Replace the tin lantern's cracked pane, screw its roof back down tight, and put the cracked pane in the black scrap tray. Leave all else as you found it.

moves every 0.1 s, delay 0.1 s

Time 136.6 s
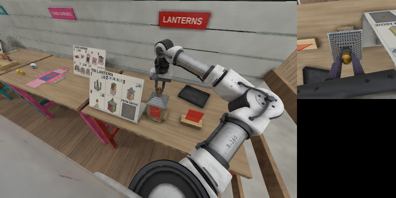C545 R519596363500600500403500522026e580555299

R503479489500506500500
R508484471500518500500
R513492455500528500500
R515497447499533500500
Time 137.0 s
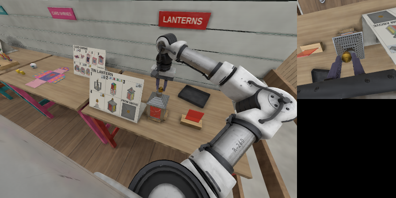C546 R521589356500600501407500537027e581552295

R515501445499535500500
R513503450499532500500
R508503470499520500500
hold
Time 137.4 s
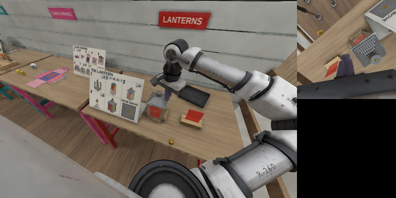C545 R527589335500600501432500574000e590548276

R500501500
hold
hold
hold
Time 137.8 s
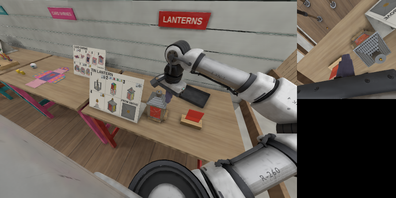C545 R527589334500600500434500575000e590547273

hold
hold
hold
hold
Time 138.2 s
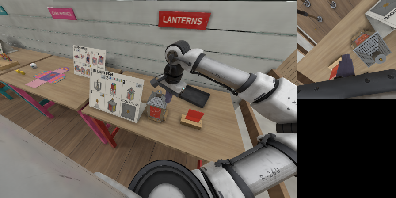C545 R527589334500600500434500575000e590547273

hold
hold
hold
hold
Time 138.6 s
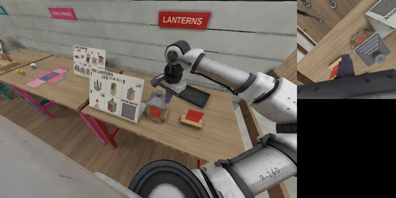C545 R527589334500600500434500575000e590547273

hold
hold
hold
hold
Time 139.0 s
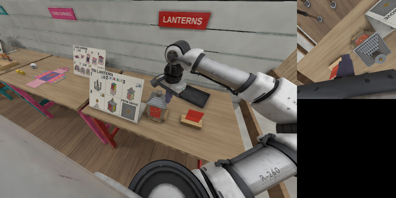C545 R527589334500600500434500575000e590547273

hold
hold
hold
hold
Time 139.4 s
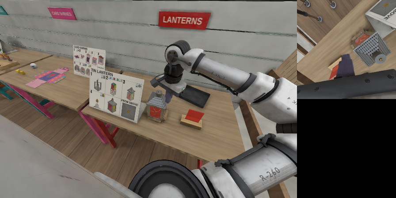C545 R527589334500600500434500575000e590547273

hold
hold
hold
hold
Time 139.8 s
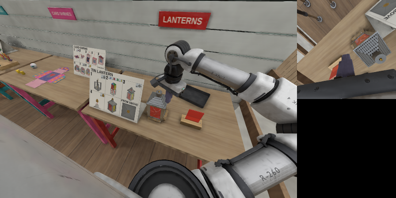C545 R527589334500600500434500575000e590547273

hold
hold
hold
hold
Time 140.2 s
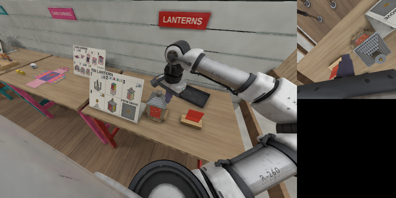C545 R527589334500600500434500575000e590547273

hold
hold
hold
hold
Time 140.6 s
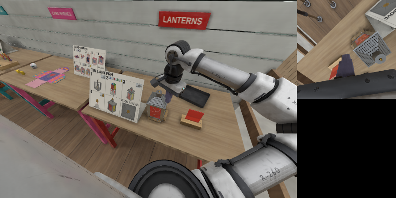C545 R527589334500600500434500575000e590547273

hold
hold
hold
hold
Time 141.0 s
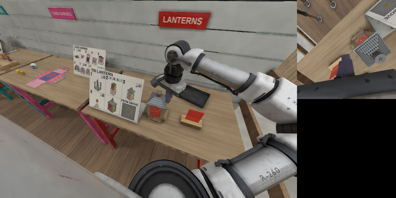C545 R527589334500600500434500575000e590547273

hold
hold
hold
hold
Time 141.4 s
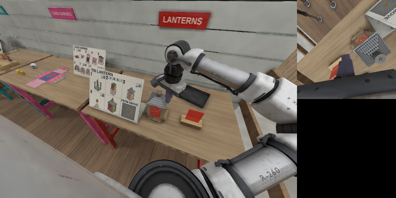C545 R527589334500600500434500575000e590547273

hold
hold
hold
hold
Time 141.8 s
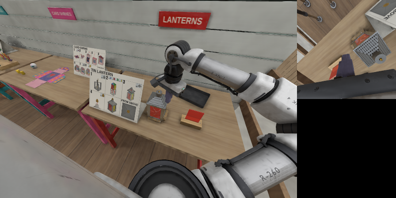C545 R527589334500600500434500575000e590547273

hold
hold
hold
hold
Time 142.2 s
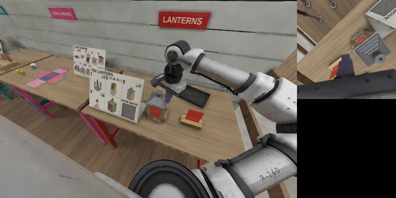C545 R527589334500600500434500575000e590547273

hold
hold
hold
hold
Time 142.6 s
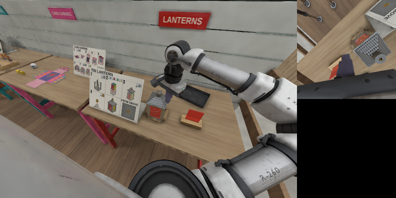C545 R527589334500600500434500575000e590547273

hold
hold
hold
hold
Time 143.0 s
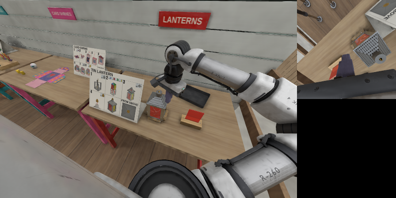C545 R527589334500600500434500575000e590547273

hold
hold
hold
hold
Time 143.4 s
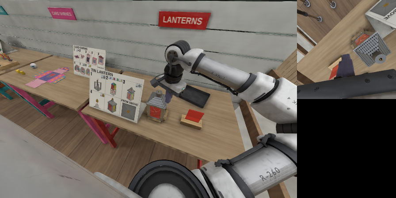C545 R527589334500600500434500575000e590547273

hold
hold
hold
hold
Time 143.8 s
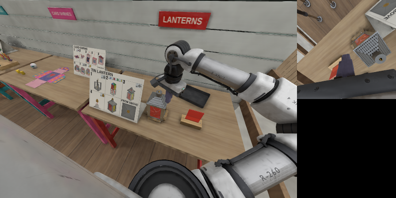C545 R527589334500600500434500575000e590547273

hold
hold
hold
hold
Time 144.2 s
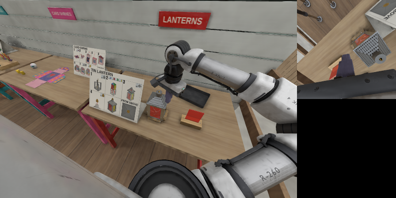C545 R527589334500600500434500575000e590547273

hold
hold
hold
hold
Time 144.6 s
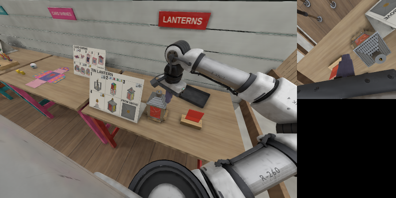C545 R527589334500600500434500575000e590547273

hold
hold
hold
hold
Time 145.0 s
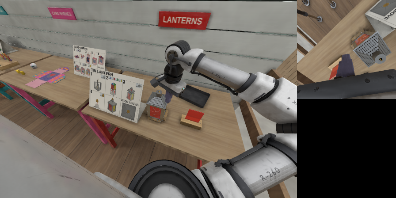C545 R527589334500600500434500575000e590547273

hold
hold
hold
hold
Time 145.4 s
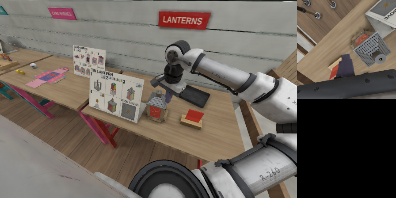C545 R527589334500600500434500575000e590547273

B499501498
B496506490
B492513478
B487521465
B482527453
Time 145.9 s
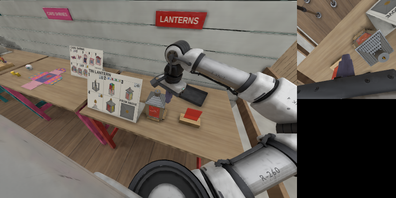C546 R527589334500600500434500575000e590547275

B479533443
B476538435
B475542429
B473545425
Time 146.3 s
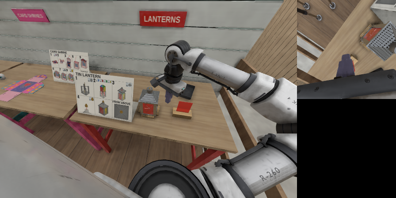C545 R527589334500600500434500575000e590547277

B473546423
B473545423
B475543426
B476540432
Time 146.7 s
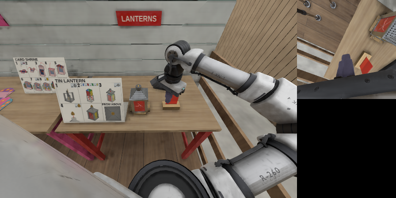C545 R527589334500600500434500575000e591547277

B479536440
B482530450
B485523460
B489515472
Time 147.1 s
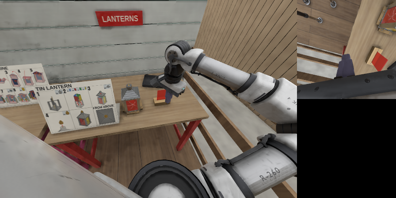C545 R527589334500600500434500575000e591547275

B494508485
B499502494
B501500495
B500500489
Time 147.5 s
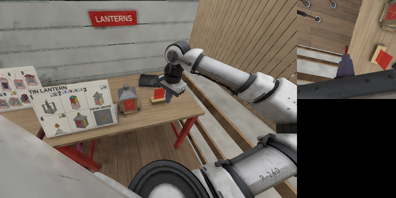C545 R527589334500600500434500575000e590547273

B499500482
B499500475
B500500470
B500500464
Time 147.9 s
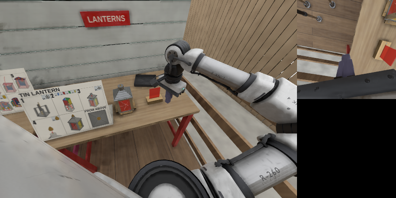C545 R527589334500600500434500575000e589547275

B500500458
B500500452
B500500448
B500500443
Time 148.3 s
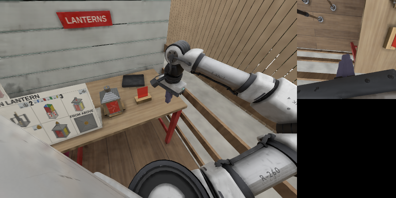C545 R527589334500600500434500575000e590547273

B500500438
B500500433
B500500430
B500500426
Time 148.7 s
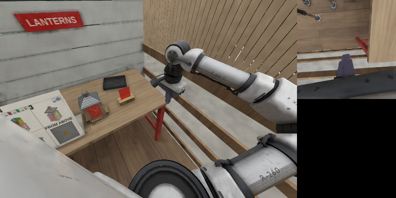C545 R527589334500600500434500575000e590547273

B500500423
B500500419
B500500417
B500500414
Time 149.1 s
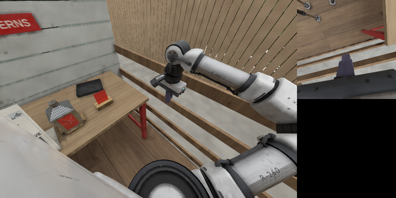C545 R527589334500600500434500575000e588547276

B500500413
B500500411
B500500410
B500500410
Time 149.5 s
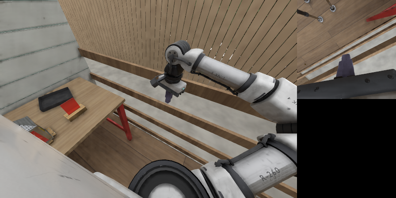C545 R527589334500600500434500575000e588547277

B500500410
B500500410
B500500410
B500500412
